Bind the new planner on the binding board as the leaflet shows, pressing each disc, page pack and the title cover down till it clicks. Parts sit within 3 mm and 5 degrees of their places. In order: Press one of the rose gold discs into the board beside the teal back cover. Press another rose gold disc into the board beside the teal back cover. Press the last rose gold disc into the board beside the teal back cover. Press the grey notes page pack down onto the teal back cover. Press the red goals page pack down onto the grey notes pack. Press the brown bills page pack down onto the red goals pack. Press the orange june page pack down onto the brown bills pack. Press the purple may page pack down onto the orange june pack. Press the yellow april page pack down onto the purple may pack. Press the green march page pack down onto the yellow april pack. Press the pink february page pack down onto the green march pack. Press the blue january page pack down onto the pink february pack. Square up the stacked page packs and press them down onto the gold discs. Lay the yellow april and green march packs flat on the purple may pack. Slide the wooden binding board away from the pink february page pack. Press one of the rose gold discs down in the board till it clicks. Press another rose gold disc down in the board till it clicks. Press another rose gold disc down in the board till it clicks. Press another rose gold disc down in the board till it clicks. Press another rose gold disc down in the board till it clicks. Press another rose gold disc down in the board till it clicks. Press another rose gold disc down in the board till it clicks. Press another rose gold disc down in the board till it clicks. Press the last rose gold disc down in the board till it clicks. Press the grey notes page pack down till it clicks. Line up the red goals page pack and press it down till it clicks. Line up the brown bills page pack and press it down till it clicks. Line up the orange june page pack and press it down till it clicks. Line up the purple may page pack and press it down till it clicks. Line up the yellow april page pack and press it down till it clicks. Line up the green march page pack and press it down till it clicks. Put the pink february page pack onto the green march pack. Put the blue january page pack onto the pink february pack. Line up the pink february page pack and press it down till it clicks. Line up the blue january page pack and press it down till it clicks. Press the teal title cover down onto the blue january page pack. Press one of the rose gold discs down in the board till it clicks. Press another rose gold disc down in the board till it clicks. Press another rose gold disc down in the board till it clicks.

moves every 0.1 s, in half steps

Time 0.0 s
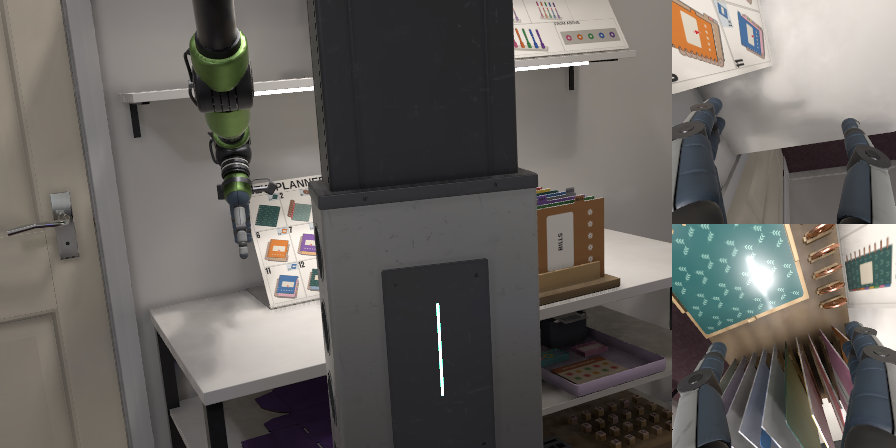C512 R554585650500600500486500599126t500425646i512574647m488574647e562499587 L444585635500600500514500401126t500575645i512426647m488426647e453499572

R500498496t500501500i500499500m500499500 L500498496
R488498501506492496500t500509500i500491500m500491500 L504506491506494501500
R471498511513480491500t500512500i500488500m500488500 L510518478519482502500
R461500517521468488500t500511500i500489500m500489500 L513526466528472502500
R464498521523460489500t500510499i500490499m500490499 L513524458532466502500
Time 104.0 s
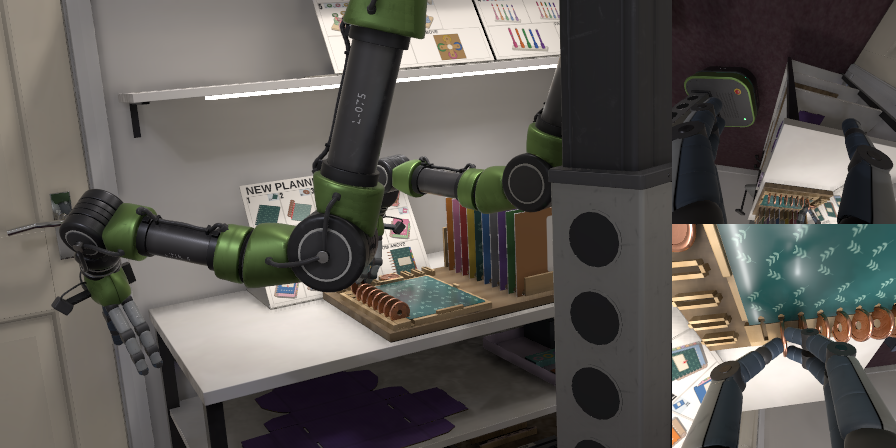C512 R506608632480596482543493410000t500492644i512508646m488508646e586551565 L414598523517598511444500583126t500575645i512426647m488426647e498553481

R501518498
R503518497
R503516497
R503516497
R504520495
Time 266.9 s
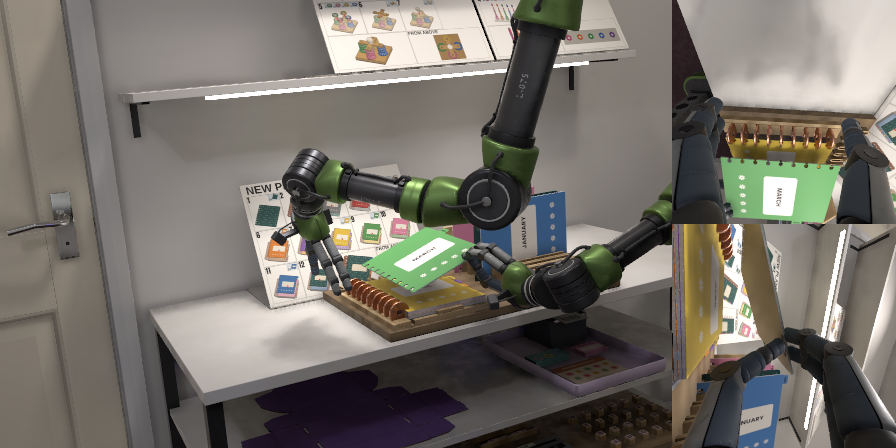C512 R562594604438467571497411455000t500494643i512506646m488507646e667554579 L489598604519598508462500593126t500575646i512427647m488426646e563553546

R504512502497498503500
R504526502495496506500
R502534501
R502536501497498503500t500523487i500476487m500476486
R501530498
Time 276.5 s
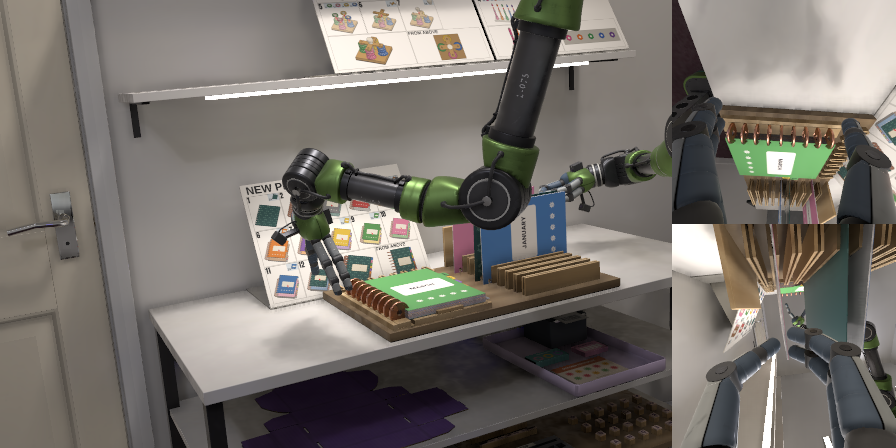C512 R624585699414521454547499412007t500487645i512512646m488512647e683545628 L489598604520598508462500592126t500575645i512426647m488426646e563553546

hold
R484498486502498501500
R467498476504498502500
R458500472
R463498476
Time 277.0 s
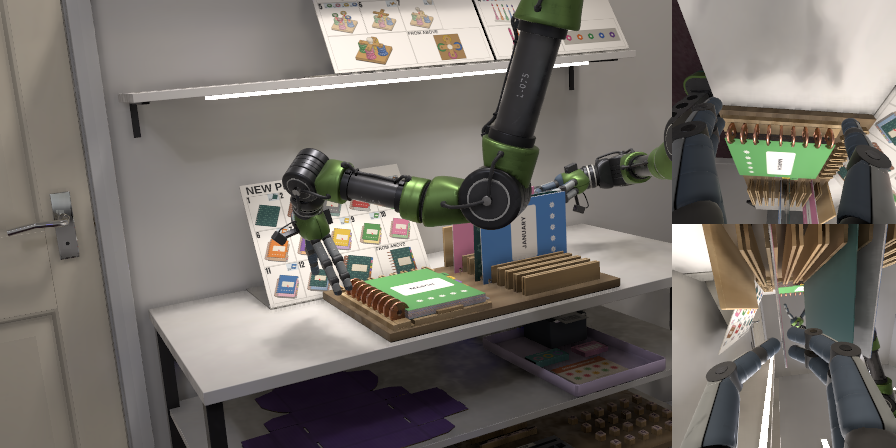C512 R618585696414521453548500412007t500487645i512512646m488512647e682546625 L489598604520598508462500592126t500575645i512426647m488426646e563553546

R474498486
R484498491
hold
R499498497
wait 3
Rt500503500i500496500m500496500
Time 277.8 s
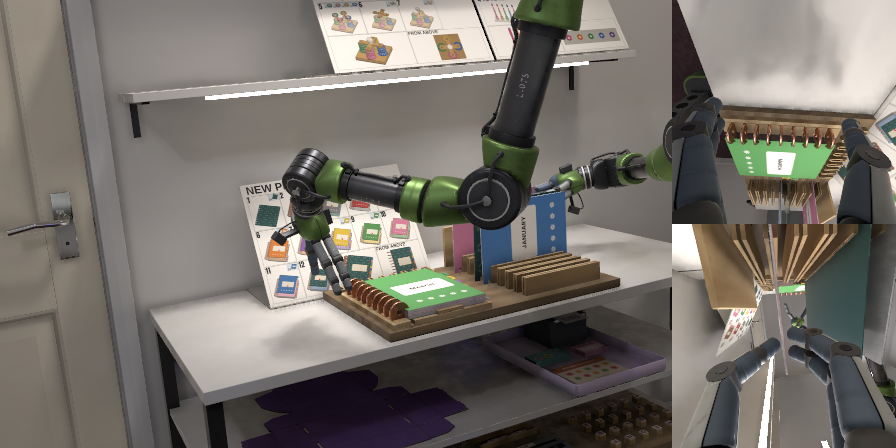C512 R615585695414521453548500412007t500487645i512512646m488512647e680547623 L489598604520598508462500592126t500575645i512426647m488426646e563553546

Rt500504500m500495500
Rt500504500i500495500m500495500
Rt500504500i500495500m500495500
Rt500501500i500498500m500499500
Rt500511495i500493497m500491496
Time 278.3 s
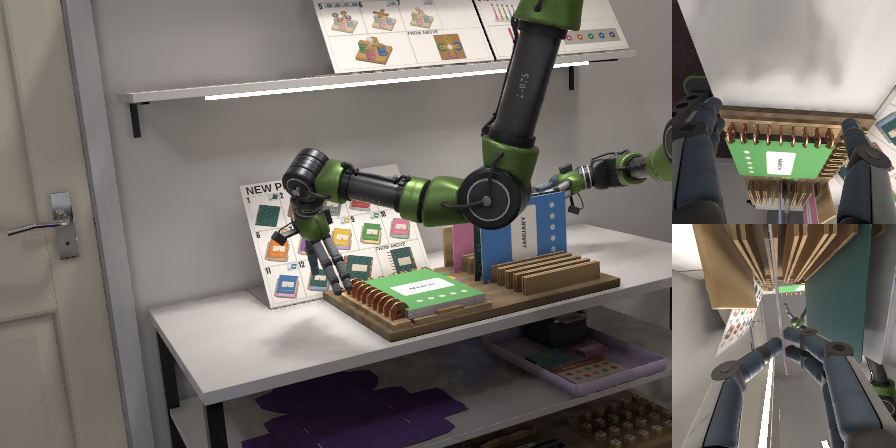C512 R615585695414521453548500412000t500490646i512507647m488507647e680547623 L489598604520598508462500592126t500575645i512426647m488426646e563553546

R501496498t500521487i500484491m500483490
R501484498t500528481i500478487m500477486
R501468498
R502438496t500526483
R502412496t500526484
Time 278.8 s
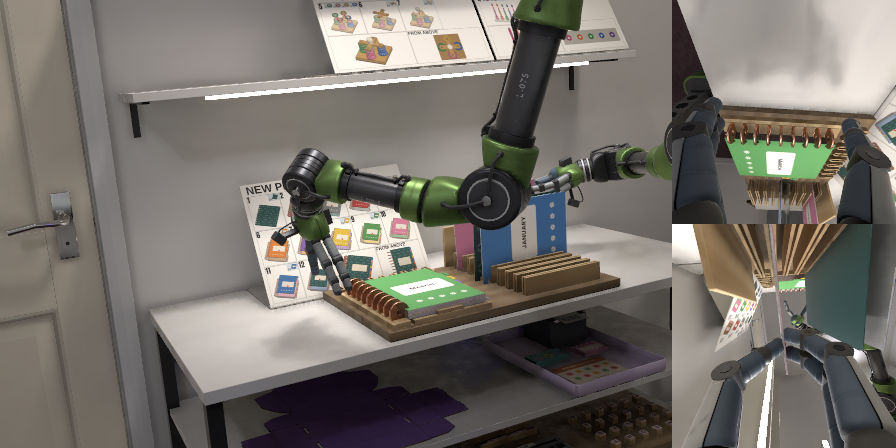C512 R615579695414521453548500412000t500493644i512506645m488506646e681548622 L489598604520598508462500592126t500575645i512426647m488426646e563553546

R499388493
R495374491
R486368487
R476366485
R462368478
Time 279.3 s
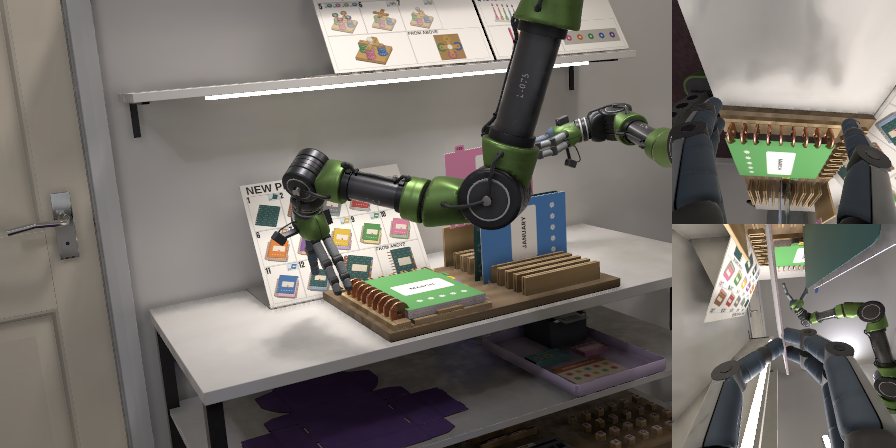C512 R613552693414522453548500412000t500493644i512506645m488506646e680549618 L489598604520598508462500592126t500575645i512426647m488426646e563553546

R451376468498500504500
R449404448491506514500
R456436429482512525500
R464464415476516533500
R472478412474518537500
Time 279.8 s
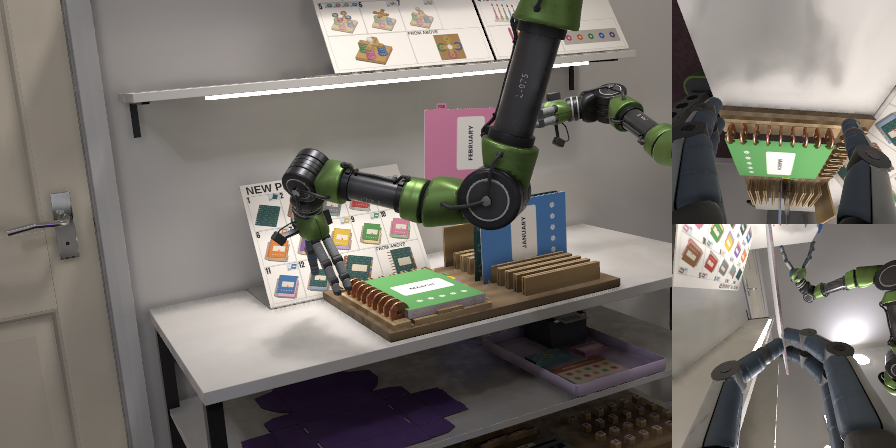C512 R602535681409506458542498409000t500493644i512506645m488506646e679553609 L489598604520598508462500592126t500575645i512426647m488426646e563553546

R472488412474520537500
R472494412473520536500
R468498411471522535500
R465500409470522532500
R459504406467524529500
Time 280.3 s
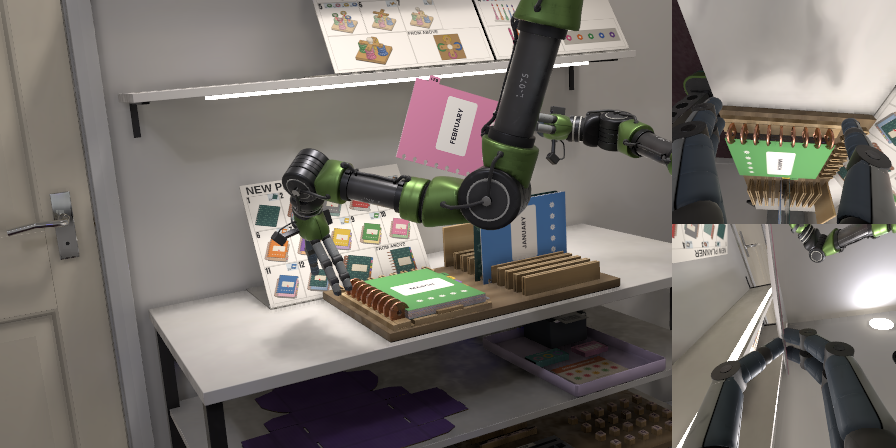C512 R595534662406476475529487405000t500493644i512506645m488506646e685556583 L489598604520598508462500592126t500575645i512426647m488426646e563553546

R457506403466524526500
R455510398465524524500
R454512393465526519500
R454516389464526516500m500476487
R456520385462524516500
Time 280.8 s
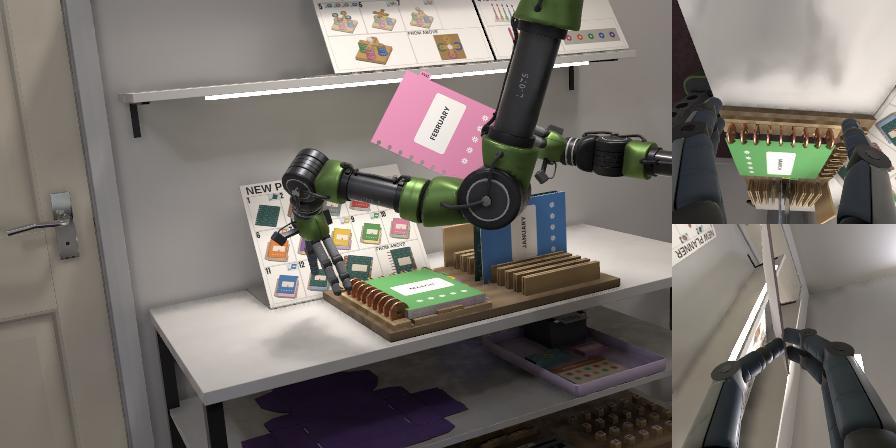C512 R584536640409459501515466407000t500493644i512506645m488506646e702553568 L489598604520598508462500592126t500575645i512426647m488426646e563552546

R458526386461524517500
R460530391459522517500
R461540398461522517500
R462552405460520515500
R462566414460520515500
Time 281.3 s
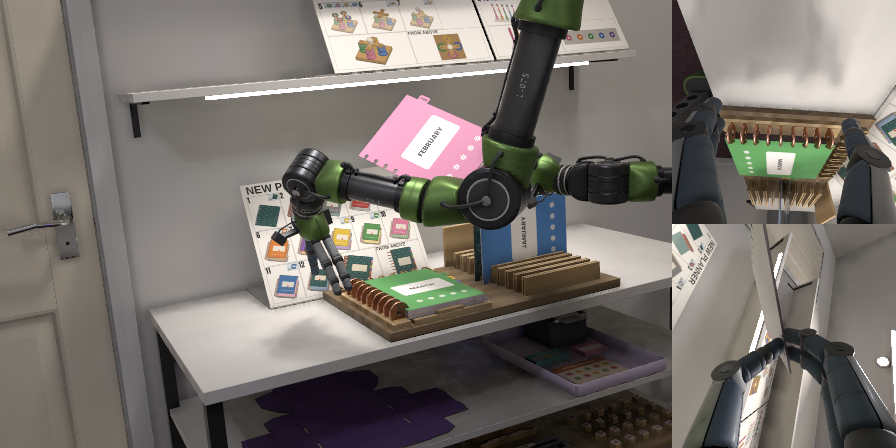C512 R575545619417453529506441420000t500494644i512506645m488507647e710552581 L489598604520598508462500592126t500575645i512426647m488426646e562552546

R463580423461520513500t500525485m500475485
R459596435462522511500
R458608448461524508500
R457616458462524507500
R460622466462524507500
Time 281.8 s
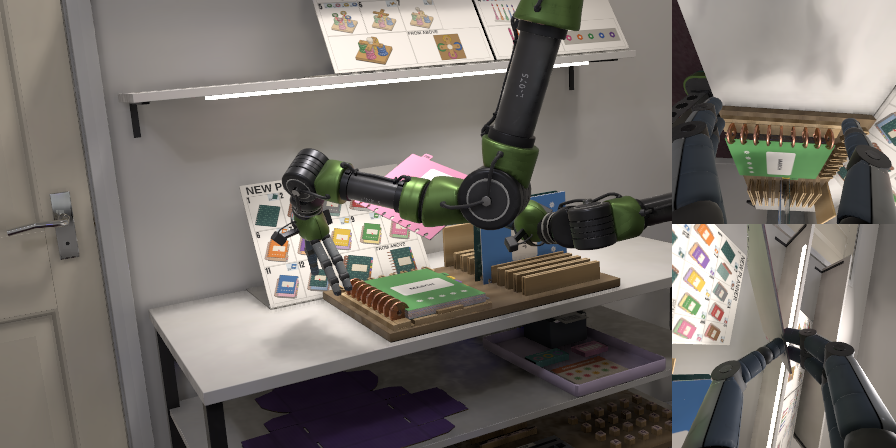C512 R566567608428459555499420440000t500494644i512506646m488507647e691556586 L489598604520598508462500592126t500575645i512426647m488426646e563552546

R465626471464522507500
R472626474465520508500
R482608481475514506500
R493584490
R501556498
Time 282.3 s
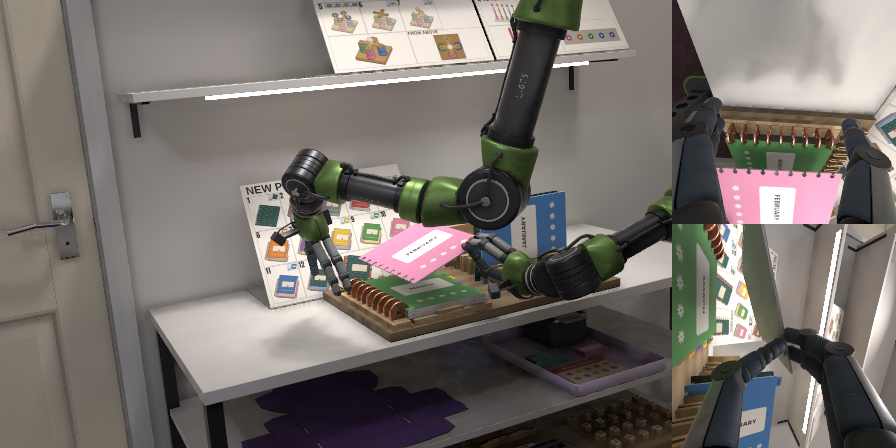C512 R562591604437467570497410456000t500494643i512506646m488507647e671555580 L489598604520598508462500592126t500575645i512426647m488426646e563552546

R504534502
R502516501
R503506499t500524486i500478488m500474484
hold
hold
hold
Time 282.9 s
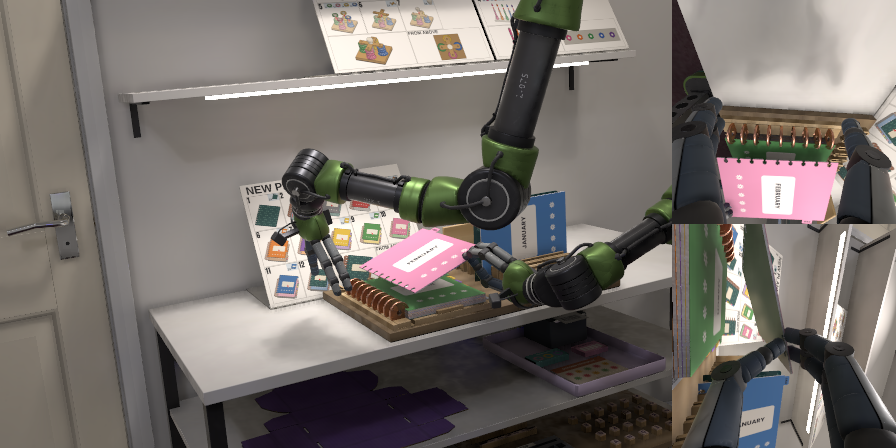C512 R562594604436468570497410456000t500494643i512506646m488507647e669555579 L489598604520598508462500592126t500575645i512426647m488426646e563552546

R504514500498502504500
R505530503497504507500
R506538501496504509500
R503534499
R503528499498502504500
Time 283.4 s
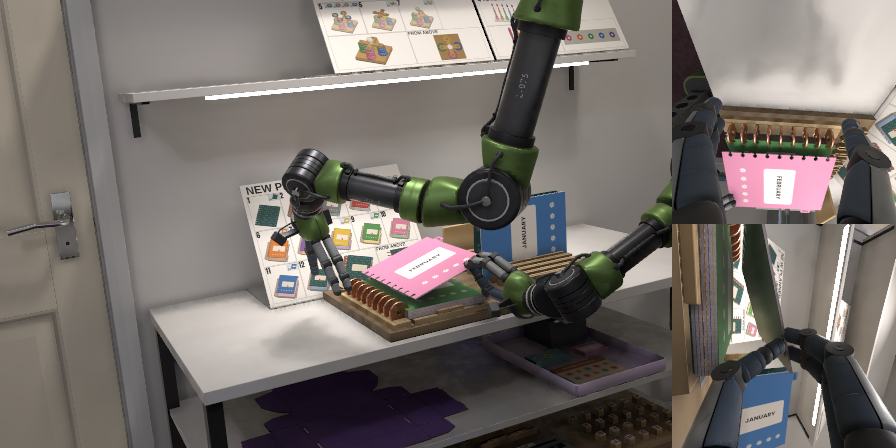C512 R562600604439467572499409458000t500494643i512507646m488507647e665554578 L489598604520598508462500592126t500575645i512426647m488426646e563552546

R500520500
R502512501
hold
hold
hold
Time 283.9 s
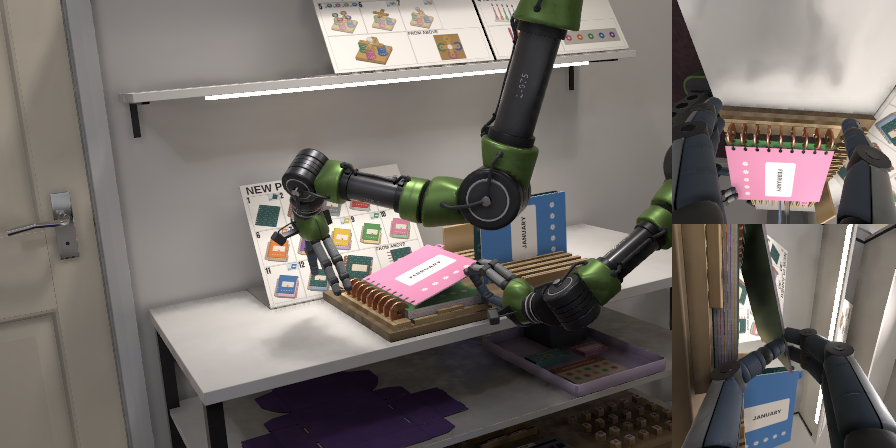C512 R562602605440467573500409459000t500494643i512507646m488507647e662553577 L489598604520598508462500592126t500575645i512426647m488426646e563553546

R499498497502498501500t500523487 L526494510
R494498493 L550492521501500498500
R491498491 L571492528502500496500
R490498493 L574490530
R490498493 L574492530500498496500
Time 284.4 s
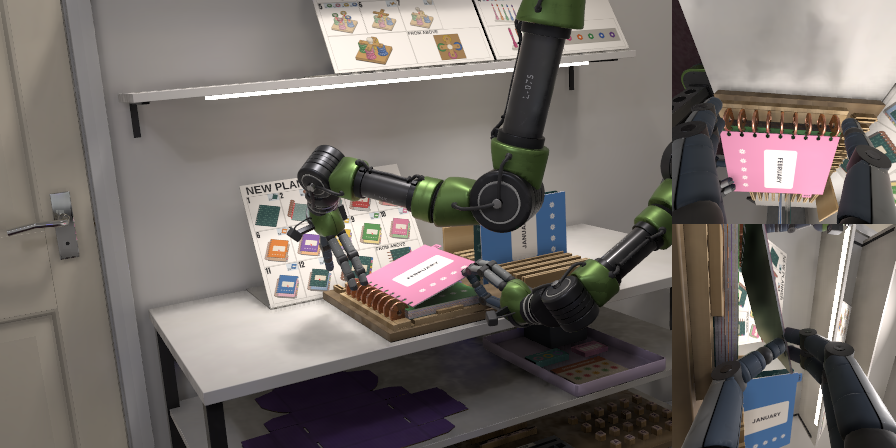C512 R561603604439467572500409458000t500494643i512507646m488507647e660552576 L498597608521597508462500592126t500575645i512426647m488426646e568554545

R489498495 L574490532500498496500
R494500495500500500500 L574492532501498494500
R498500499497502497500 L574492532
R501500498492504494500i500477487m500473483 L572500531
R503502499485504493500 L568508529
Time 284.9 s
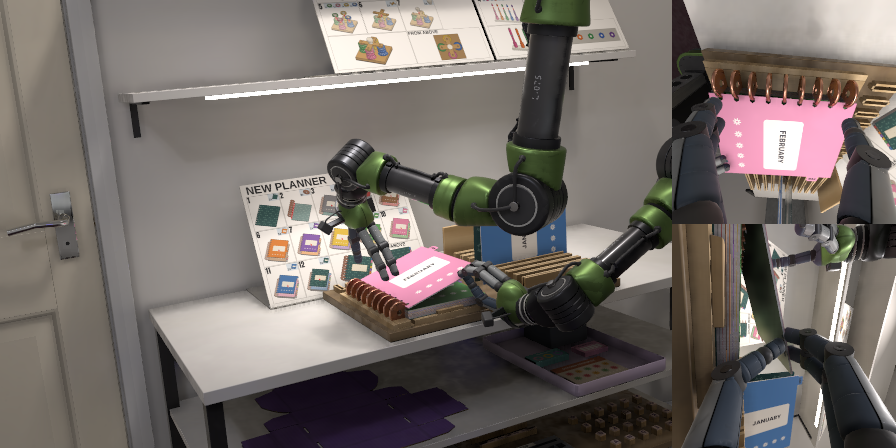C512 R559603603439469573498409460000t500494643i512507646m488507646e658552576 L514596615524597509461501592126t500575645i512426647m488426646e576555542

R503504497479504493500 L557518524
R504508500476506491500 L544522518
R504508500473506492500 L530526512
R504508500473506492500 L519526507
R504508500472506494500 L510528502
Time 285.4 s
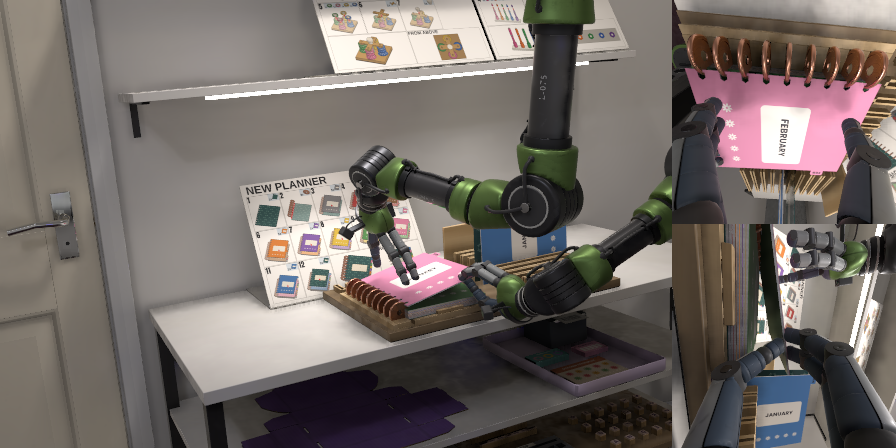C512 R559605603441486579491403476000t500493644i512507646m488506646e662553577 L522601618524597509461501592126t500575645i512426647m488426646e580556540

R503506499475506493500 L506528501
R503504499482504496500 L504528500
R503500499490502498500 L503526499
L503524499
L501518498
